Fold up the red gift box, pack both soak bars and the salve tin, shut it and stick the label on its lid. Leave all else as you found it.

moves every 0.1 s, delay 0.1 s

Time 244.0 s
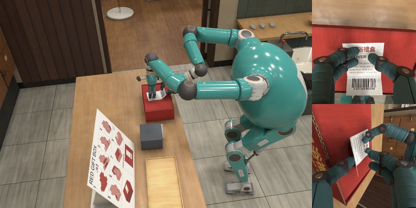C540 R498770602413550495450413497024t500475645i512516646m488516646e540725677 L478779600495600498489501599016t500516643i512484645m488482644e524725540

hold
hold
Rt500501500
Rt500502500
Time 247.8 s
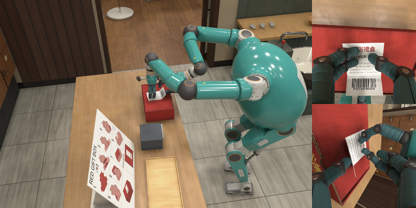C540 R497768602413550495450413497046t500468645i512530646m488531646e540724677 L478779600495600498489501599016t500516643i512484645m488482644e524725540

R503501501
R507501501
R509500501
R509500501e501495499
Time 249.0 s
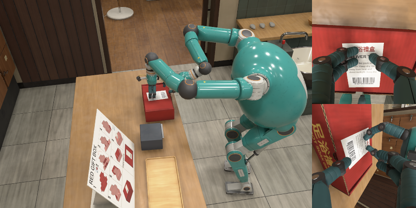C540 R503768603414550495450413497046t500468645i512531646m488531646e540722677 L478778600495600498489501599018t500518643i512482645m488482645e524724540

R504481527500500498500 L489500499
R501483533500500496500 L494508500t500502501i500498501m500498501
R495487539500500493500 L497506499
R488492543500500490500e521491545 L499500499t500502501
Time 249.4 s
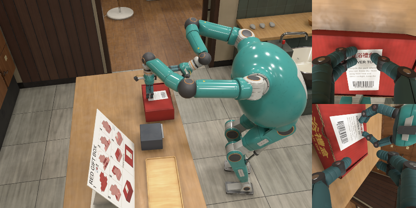C540 R504760615415553495447415497046t500468645i512531646m488531646e543718689 L475778600495600498489501599023t500521645i512480646m488480646e523724542

R485495545501500489500e524491545 L505493500
R485494545501500490500i500501500e526492542 L515487502t500502501
R487493545500500490500e526495536 L527489503t500501500
R487493545500501490500e526493532 L531498504
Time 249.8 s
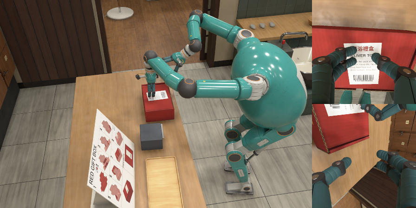C540 R498757634424565495435424496046t500468645i512531646m488531646e552714708 L479775600495600498489501599027t500523646i512479647m488479647e524723541

R486495545500501490500 L521510503
R486495544500500490500t500499500m500501500 L509517502
R488495540500500490500 L502515500
R491495532501500492500
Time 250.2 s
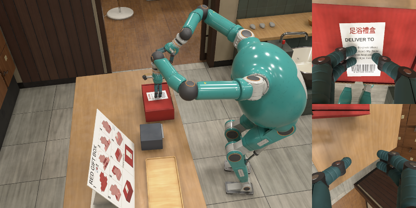C540 R491755653434575496425434496047t500468645i512531646m488531646e563712721 L487778602495600498489501599027t500523645i512479647m488478647e524723537

R494498519 L501496500
L505486501t500499500
L515486502
R501499500500500500500 L525497503
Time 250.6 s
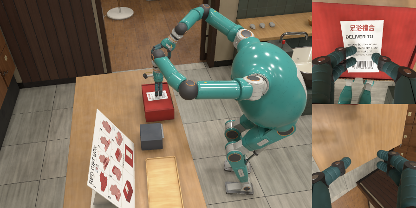C540 R489754660438579496422438495047t500467645i512531646m488531646e566712724 L488775602495600498489501599027t500522645i512479647m488478647e524722537

R500500500 L519510502
L507517501
L500514500
L500508501
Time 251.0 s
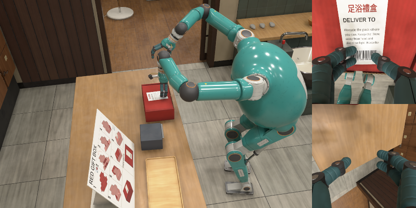C540 R489753660438579496422438495047t500467645i512531646m488531646e566712724 L495778603495600498489501599026t500522645i512479647m488478647e525723535

Lt500501500m500501500
hold
Li500500499
hold
L500505500t500501501
L500493500
L501479497t500503501i500499501m500500501
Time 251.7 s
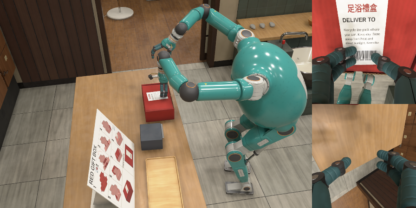C540 R489754660438579496422438495047t500467645i512531646m488531646e566712724 L495779603495600498489502599026t500522645i512479646m488478646e525723535

L504470485502500502500t500502500m500499500
L508472471503500504500t500502500i500497501m500497500
L510477461505501504500i500498500
L511482457505501504500t500503500i500497500m500496500
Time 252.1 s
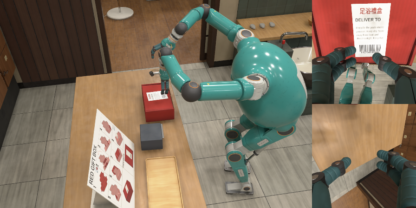C540 R489754660438579496422438495047t500467645i512531646m488531646e566712724 L497768597492600500489499599030t500524646i512477647m488478647e528719528

L512484455505501505500t500502500
L513483455505501505500t500503500i500497500m500497500e532492449
L513483454505501504500e537491451
L512483455505501504500t500503500i500496500m500497500e540491456
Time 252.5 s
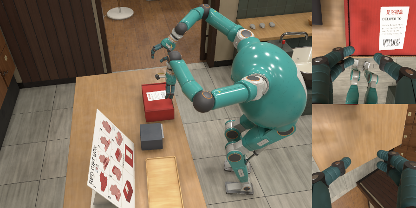C540 R489754660438579496422438495047t500467645i512531646m488531646e566712724 L502761578485599508491490599035t500527646i512475647m488474647e540716506

L512484455505501504500
L512484455505501504500t500503500i500497500m500497500
L512484455505501504500t500503500i500498500
L512484456505501505500t500503500i500497500m500497500
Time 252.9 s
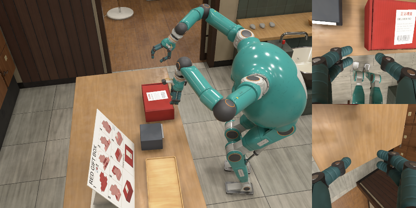C540 R489754660438579496422438495047t500467645i512531646m488531646e566712724 L508753559478596516493482598042t500530646i512471647m488471647e559713488

L510486462504500504500
L508489470503500503500
L504494484
R500500500 L501498495
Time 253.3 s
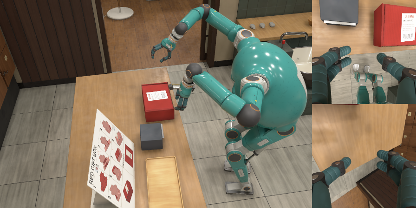C540 R489754660438579496422438495047t500467645i512531646m488531646e566712724 L513747543472594522495476597047t500532646i512468647m488469647e580711479

hold
hold
L500500500
hold
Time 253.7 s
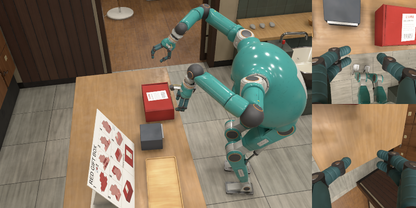C540 R489754660438579496422438495047t500467645i512531646m488531646e566712724 L513747542472593522496475597047t500533646i512468647m488468647e581711478

hold
hold
hold
hold
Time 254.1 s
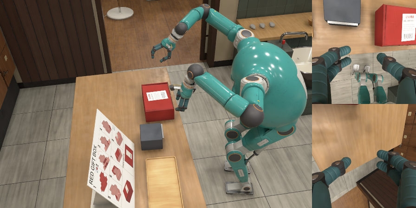C540 R489754660438579496422438495047t500467645i512531646m488531646e566712724 L513747542472593522496476597047t500533646i512468647m488468647e581711478

hold
hold
hold
hold
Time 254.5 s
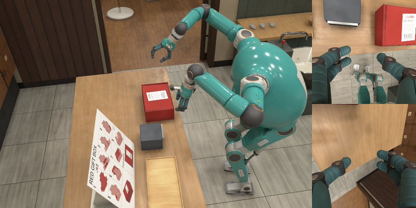C540 R489753660438579496422438495047t500467645i512531646m488531646e566712724 L513747542472593522496476597047t500533646i512468647m488468647e581711478

done
